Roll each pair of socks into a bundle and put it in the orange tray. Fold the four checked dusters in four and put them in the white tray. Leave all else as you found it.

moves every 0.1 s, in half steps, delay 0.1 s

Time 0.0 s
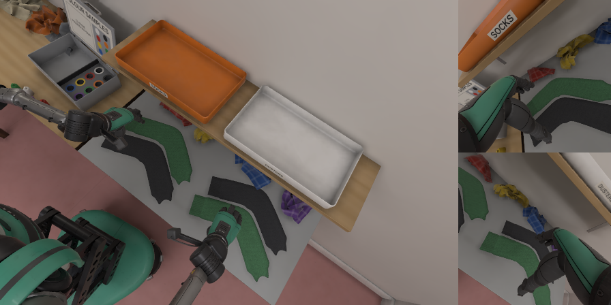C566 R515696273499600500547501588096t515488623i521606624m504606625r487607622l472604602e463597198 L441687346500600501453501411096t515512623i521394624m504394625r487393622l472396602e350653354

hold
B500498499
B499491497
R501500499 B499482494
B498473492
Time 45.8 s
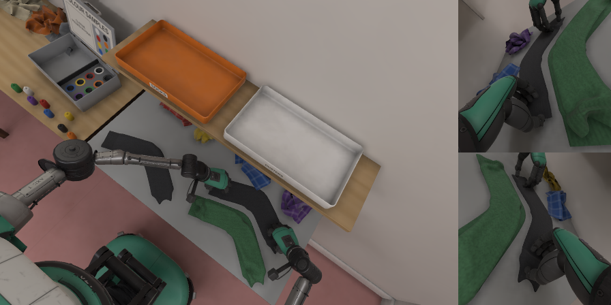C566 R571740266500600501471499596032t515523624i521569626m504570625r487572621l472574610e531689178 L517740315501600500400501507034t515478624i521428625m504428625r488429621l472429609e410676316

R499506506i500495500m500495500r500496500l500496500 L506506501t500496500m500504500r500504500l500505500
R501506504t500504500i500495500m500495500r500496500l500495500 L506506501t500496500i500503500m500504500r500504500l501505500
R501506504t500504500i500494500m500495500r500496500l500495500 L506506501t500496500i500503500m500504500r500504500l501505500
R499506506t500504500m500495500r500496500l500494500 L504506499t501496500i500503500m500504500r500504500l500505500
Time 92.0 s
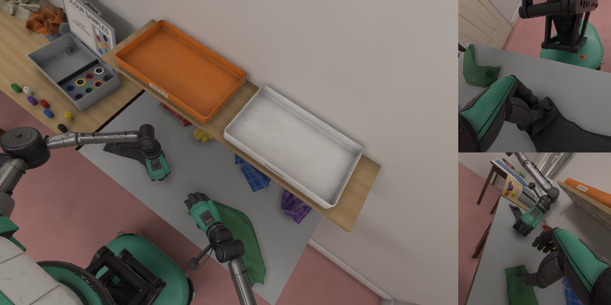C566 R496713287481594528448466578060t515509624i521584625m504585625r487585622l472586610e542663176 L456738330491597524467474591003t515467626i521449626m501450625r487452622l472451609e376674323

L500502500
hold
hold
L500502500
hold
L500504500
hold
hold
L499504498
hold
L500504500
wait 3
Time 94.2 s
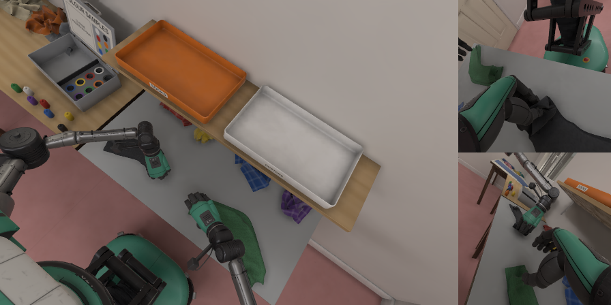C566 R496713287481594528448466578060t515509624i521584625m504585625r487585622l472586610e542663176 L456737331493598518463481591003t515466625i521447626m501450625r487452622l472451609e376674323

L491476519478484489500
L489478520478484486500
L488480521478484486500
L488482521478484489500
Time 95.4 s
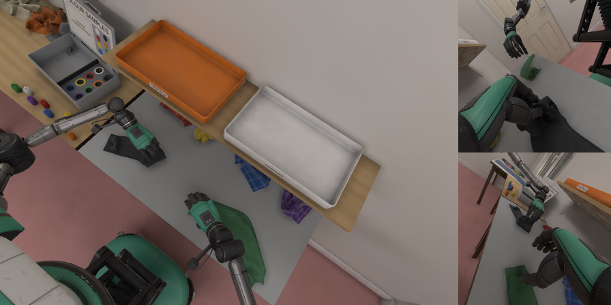C566 R496713287481594528448466578060t515509624i521584625m504585625r487585622l472586610e542663176 L449728343524594477436533569002t515465625i521446627m501449626r487452622l472451609e364678319

L479504519486480483500e476506490
L478508518486480483500e478506489
L477512516486480483500
L476514514487480482500
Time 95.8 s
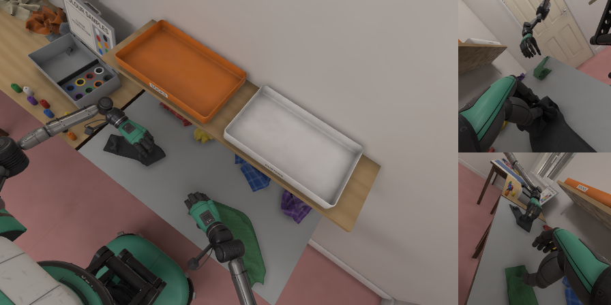C566 R496713287481594528448466578060t515509624i521584625m504585625r487585622l472586610e542663176 L445729347538587470432548555002t515465625i521446627m501449626r487452622l472451609e359679317

L478518513489480481500
L478518513489480481500
L481514511490482485500
L486510508492486489500e491522484
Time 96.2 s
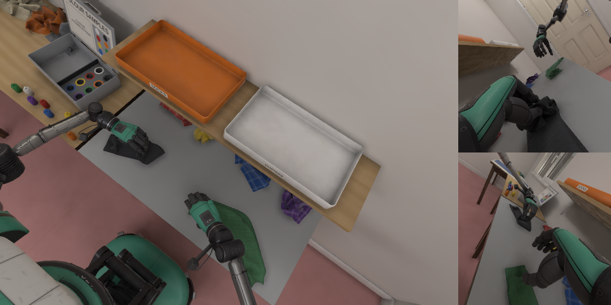C566 R496713287481594528448466578060t515509624i521584625m504585625r487585622l472586610e542663176 L440732350556577470432564537002t515465625i521446627m501449626r487452622l472451609e355683313

L492506503495492493500
hold
hold
hold
hold
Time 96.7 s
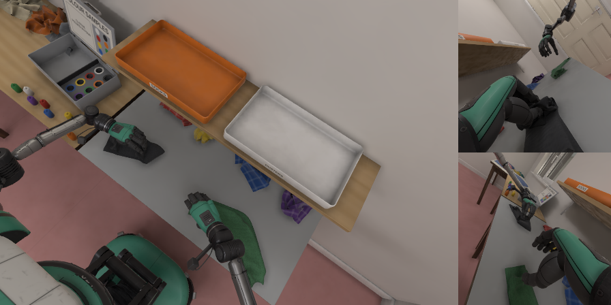C566 R496713287481594528448466578060t515509624i521584625m504585625r487585622l472586610e542663176 L439733351560574471433567532002t515465625i521446627m501448626r487452622l472451609e354686311

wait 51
L498500501503500505500t506456475i497528486m504512493r500500499
L495500503505500511500t503472487i499513494m503503496r500493500l499494500
L494498502505498514500t501498497i500495498m501489499r500487500l499486501e490496497
L494500502506498513500t499512500i499487499m499487499r500485500l500480500
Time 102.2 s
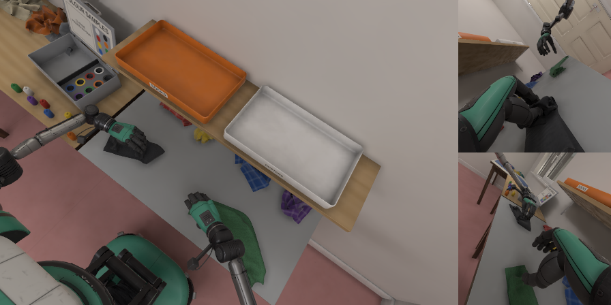C566 R496713287481594528448466578060t515509624i521584625m504585625r487585622l472586610e542663176 L438733351557577472431564534003t516464625i522445627m505446626r487449622l472450609e353685311

L494500502506498513500t499514500i498485498m500486499r501484499
L493500505505498514500t500514501i499487499r501490499l501492499
L495500503506500513500t500505500i500496499m500496500l501496499
L494502502506500513500t501500500i500501500r500499500
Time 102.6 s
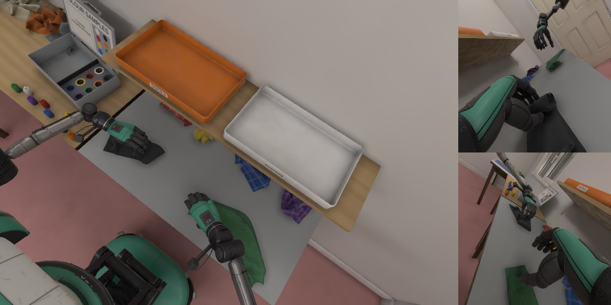C566 R496713287481594528448466578060t515509624i521584625m504585625r487585622l472586610e541663176 L437734352550584477424555535031t515476624i521430625m504431625r487431622l472430609e351683311

L494500502506498513500t500498500m500501501
L494500502506498513500
L495500503505498514500
L494500502505500514500t500495499i500501500m500501499r500505500l500505500
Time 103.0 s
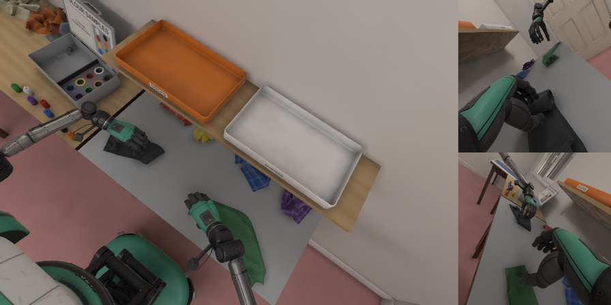C566 R496713287481594528448466578060t515509624i521584625m504585625r487585622l472586610e541663176 L435734353542589481419546537031t515476624i521430625m504430625r488430621l473428609e349680311

L492500503506500513500t500499500m500500499r500501500l500500501
L489500505506498513500t500501500r500499500l500499500
L486500505506498513500m500500501
L488500504506496513500r500499500
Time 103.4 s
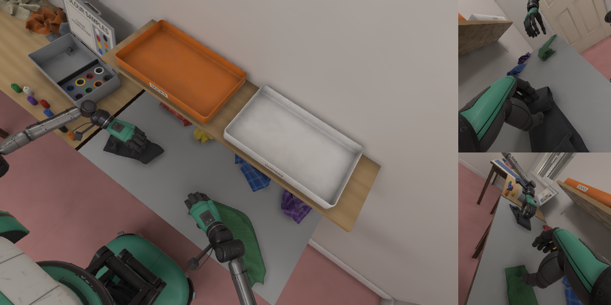C566 R496713287481594528448466578060t515509624i521584625m504585625r487585622l472586610e541663176 L433735354533593485415536538028t515474624i521431625m504431625r488431622l472429609e347678312

L485500506505496514500
L482500505504496512500
L488500504503496508500
hold
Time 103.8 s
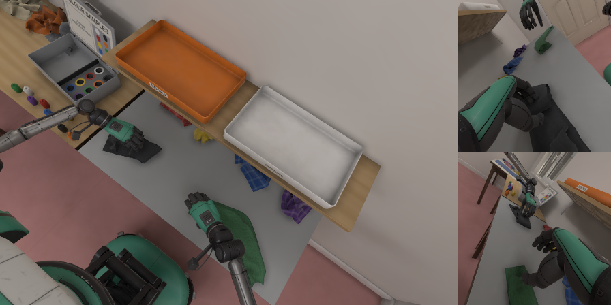C566 R496713287481594528448466578060t515509624i521584625m504585625r487585622l472586610e541663176 L430735355525596489411527537030t515476624i521431625m504431626r487430622l472428609e345675312

hold
L500498500t500501500i500498500m500499499r500499500l500499500
L498486501503502508500t500506500i500493500m500493499r500493500l500493500
L498472501506502515500t500512500i500488500m500488499r500488500l500488500
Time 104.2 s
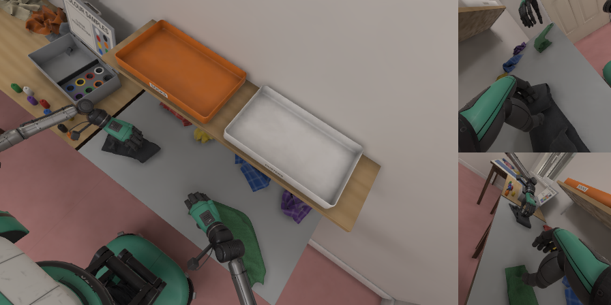C566 R496713287481594528448466578060t515509624i521584625m504585625r487585622l472586610e541663176 L429735356522597491410524536031t515477624i521430625m504430625r487429622l472428609e344675312

L503462498509502520500t500511500i500489500m500489500r500489500
L508458494510502525500l500494500
L518460490511508526500
L529464485513514525500
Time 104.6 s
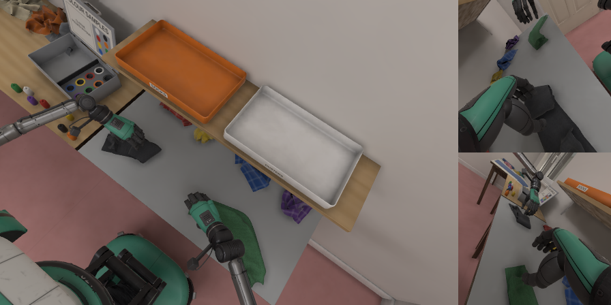C566 R496713287481594528448466578060t515509624i521584625m504585625r487585622l472586610e541663176 L429728355508600497408509539054t515488624i521419625m504418625r487418622l472416609e344670314

L538468481513514525500
L538470478513514525500
L533474481510512522500
L525480487507510517500
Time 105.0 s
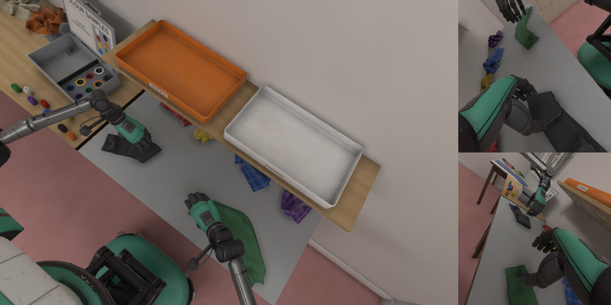C566 R496713287481594528448466578060t515509624i521584625m504585625r487585622l472586610e541663176 L436720351487599508414485548056t515488624i521418625m504418625r487417622l472415609e352670318

L513488494504506509500
hold
hold
L502502499t500498500i500501500r500501500l500501500
L508508497502506503500t500494500i500505500m500505500r500505500l500506500
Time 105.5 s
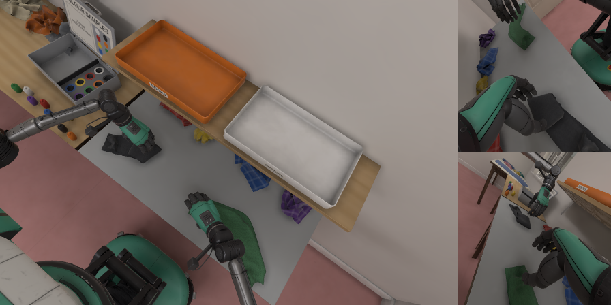C566 R496713287481594528448466578060t515509624i521584625m504585625r487585622l472586610e541663176 L438718350482598511417479551056t515488624i521418625m504418625r487417622l472415609e357669320

L514516495505514507500
L521524495509520509500t500495500i500505500m500505500r500505500l500505500
L523530494511524512500t500496500i500505500m500505500r500505500l500504500
L521534495512524514500t500498500i500501500m500501500
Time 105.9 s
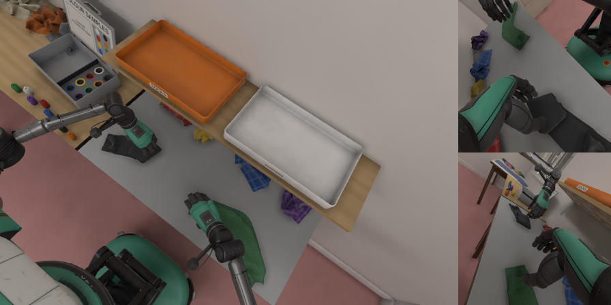C566 R496713287481594528448466578060t515509624i521584625m504585625r487585622l472586610e541663176 L440721350480597515421475556046t515483624i521422625m504422625r487422622l472421609e361671321

L519534496509522513500t501483497i500508499m500504499
L516534499507516510500t500500501i501500500m499500500e529504507
L511536502506508505500t501488497i500507499m500505499
L505532504504504502500t500507501i500498501m500500501
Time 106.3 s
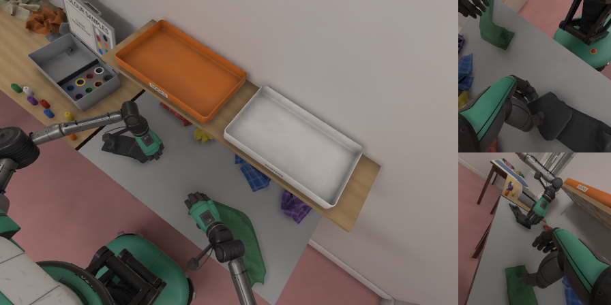C566 R496713287481594528448466578060t515509624i521584625m504585625r487585622l472586610e542663176 L445729349473593526435462566030t515473623i521429625m504426625r487426622l472424609e369673322

L502524503503504500500
L501512502
hold
hold
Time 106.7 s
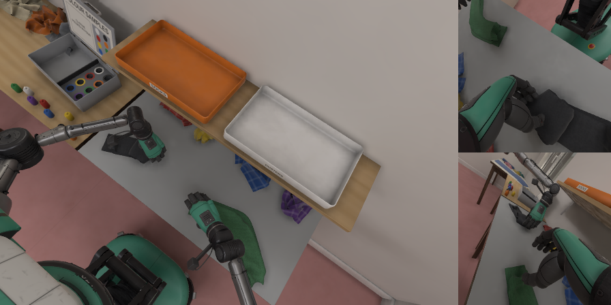C566 R496713287481594528448466578060t515509624i521584625m504585625r487585622l472586610e542663176 L446734350473592529438460567037t515479624i521427625m504427625r487426622l472424609e371674322

hold
L500502500
L500506500
L500510500
L500510500
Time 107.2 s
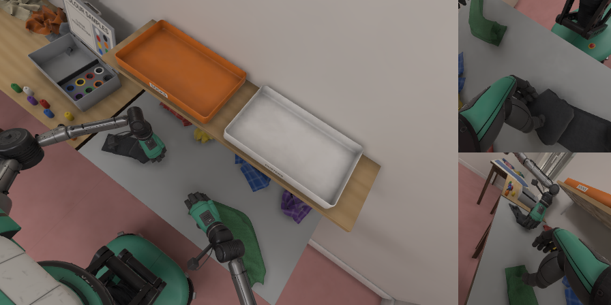C566 R496713287481594528448466578060t515509624i521584625m504585625r487585622l472586610e542663176 L446735350473592529437460567038t515480624i521427626m504426625r487426622l472424609e371675322

L499510498
L499510498
L500510500
L498510501
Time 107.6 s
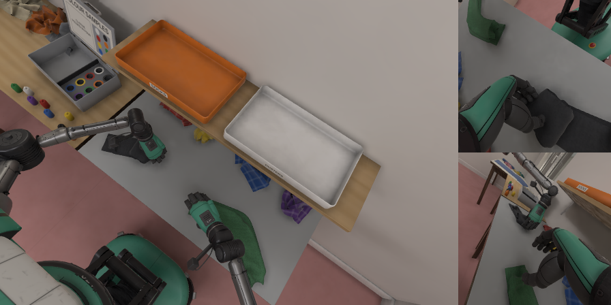C566 R496713287481594528448466578060t515509624i521584625m504585625r487585622l472586610e542663176 L446737350473592529437460567037t515480624i521427625m504427625r487426622l472424609e371675322

L498498501
hold
Lm500497501
hold
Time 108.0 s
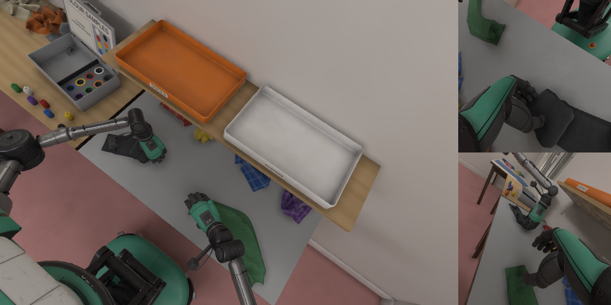C566 R496713287481594528448466578060t515509624i521584625m504585625r487585622l472586610e542663176 L446737350473592529437460567037t515480624i521427625m504427625r487426622l472424609e371676322

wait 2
Li500501500r500501500l500501500
Lt500495500i500505500m500504500r500505500l500506500
L497502500m500505500
Li500506500r500505500l500505500
Lt500496500i500506500m500505500r500505500l500505500
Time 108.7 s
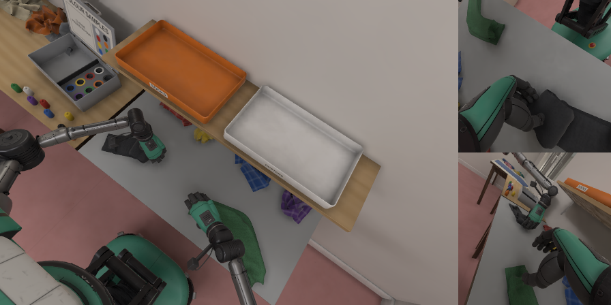C566 R496713287481594528448466578060t515509624i521584625m504585625r487585622l472586610e542663176 L446737350473592529437460567029t515476624i521431626m504431625r487430622l472429609e371676322

Li500506500m500504500r500505500l501505500
Lt500496500i500506500m500504500r500505500l501505500
Lt500496500i500506500m500504500r500505500l500505500
Lt499496500i500506500m500504500r500505500l500505500
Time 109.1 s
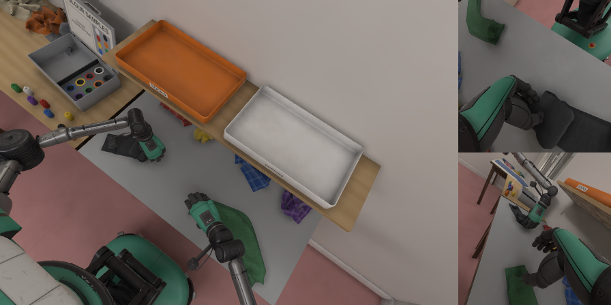C566 R496713287481594528448466578060t515509624i521584625m504585625r487585622l472586610e542663176 L446737350473592529437460567020t516472624i521438626m504436625r487436622l473435609e371676322

Lt499496500i500507499m500504500r500505500l500505500
Lt500495500i500507499m500504500r500506500l500505500
Lt500495500i500506500m500504500r500506500l500505500
Lt500494500i500505500m500504500r500506500l500505500
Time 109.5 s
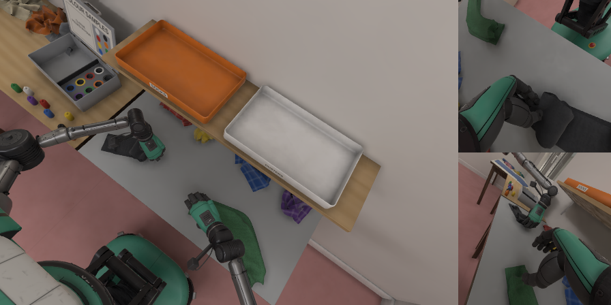C566 R496713287481594528448466578060t515509624i521584625m504585625r487585622l472586610e542663176 L446737350473592529437460567011t515469625i521445625m504440625r487442622l472441609e371676322

Lt500494500i500506499m500505500r500506500l500505500
L500500500t500493499i500507498m500505500r500506500l500505500
Lt500491499m500505500r500506499l500505500
Lt500496499i500503499m500505500
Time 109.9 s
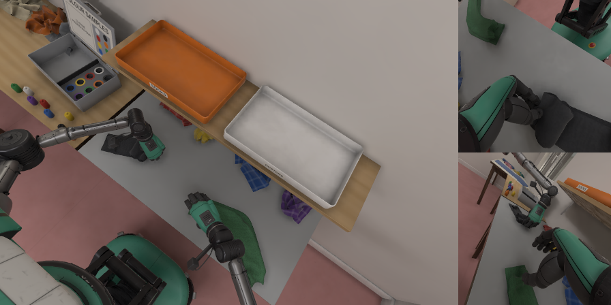C566 R496713287481594528448466578060t515509624i521584625m504585625r487585622l472586610e542663176 L446737350473592529437460567004t515466626i522448626m504446626r487450622l472448609e371676322

Lm500506500
Lt500494498m500505499
Lt502475491i498512495m500505496
Lt504460482i497521491m501508494
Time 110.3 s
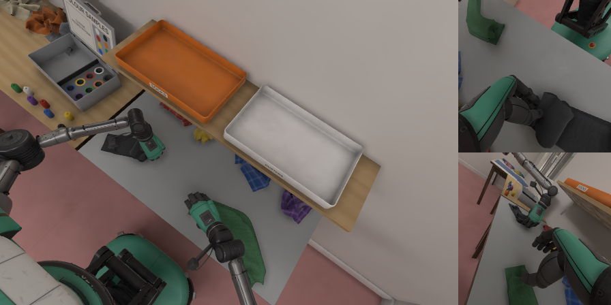C566 R496713287481594528448466578060t515509624i521584625m504585625r487585622l472586610e542663176 L446737350473592529437460567003t515467626i522448626m504449627r487453621l472451609e371676322

Lt507451472i497527486m501512492
hold
hold
L500502500
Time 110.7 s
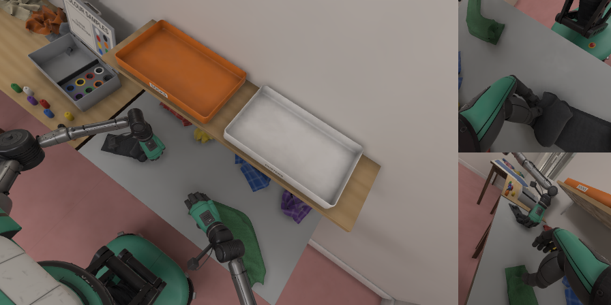C566 R496713287481594528448466578060t515509624i521584625m504585625r487585622l472586610e542663176 L446737350473592529437460567001t515464625i521447626m506448626r487453621l472451609e371676322

Lt506453472
hold
L500502500
Li497529485
L499502498
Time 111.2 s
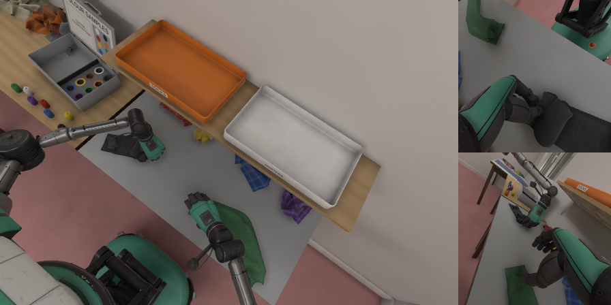C566 R496713287481594528448466578060t515509624i521584625m504585625r487585622l472586610e542663176 L446738350473592529437460567001t516463625i521447626m506448626r487453621l472451609e371676322

L499502498
L498504501
hold
hold
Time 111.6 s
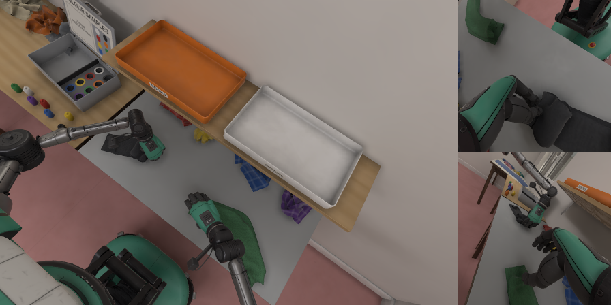C566 R496713287481594528448466578060t515509624i521584625m504585625r487585622l472586610e542663176 L446738350473592529437460567001t516463625i521447626m506448626r487453621l472451609e371676322

L500504500
hold
hold
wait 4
L497496502494498495500
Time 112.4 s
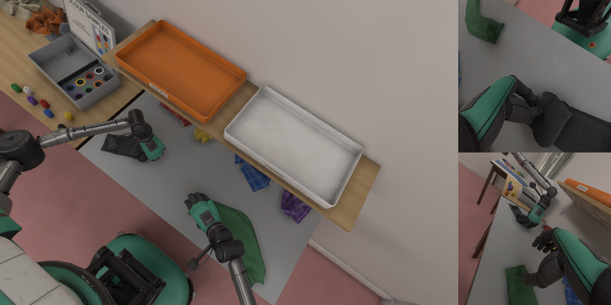C566 R496713287481594528448466578060t515509624i521584625m504585625r487585622l472586610e542663176 L446738350473592530438460567001t516463625i521447626m506448626r487453621l472451609e371676322

L493490505488496489500
L490486507484496484500
L490482507481494479500m499514492
L489482508478494479500
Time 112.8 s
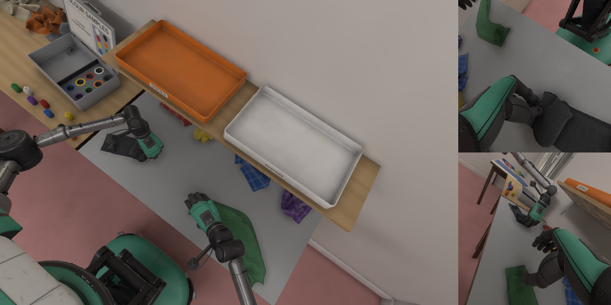C566 R496713287481594528448466578060t515509624i521584625m504585625r487585622l472586610e542663176 L445737351479595522434470568001t516463625i521447627m506448626r487453621l472451609e369676321

L487482509480492478500
L487486509481490477500m503514493
L486488508482488478500t507453472
L486490508482488478500
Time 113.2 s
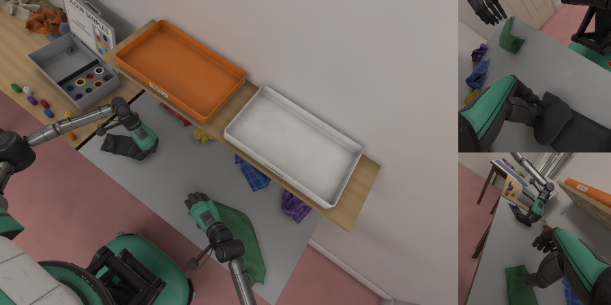C566 R496713287481594528448466578060t515509624i521584625m504585625r487585622l472586610e542663176 L443733352495600506426492567000t515463625i521446627m501449625r487453621l472451609e364677320

L484492509482486478500
L484492509481486477500
L484492509484488477500
L484492509484488477500
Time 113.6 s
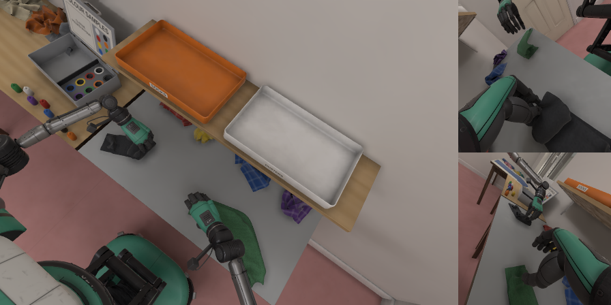C566 R496713287481594528448466578060t515509624i521584625m504585625r487585622l472586610e542663176 L441731353511599492421514559000t515462625i521446627m501449626r487453621l472451609e359678318

L486492508484486477500i496531484
L485496506484486477500
L483500507486486476500e479506488
L482504505487486475500m504514492
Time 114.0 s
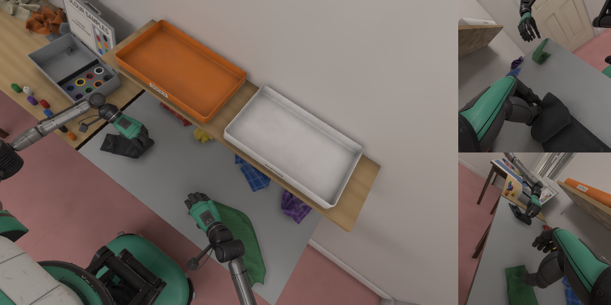C566 R496713287481594528448466578060t515509624i521584625m504585625r487585622l472586610e542663176 L438730355529594483419534548000t515461625i522446627m501449626r487453621l472451609e355680315

L480506507490484475500
L480506507490484475500t506454473
L482506505490484475500
L483506504488484476500
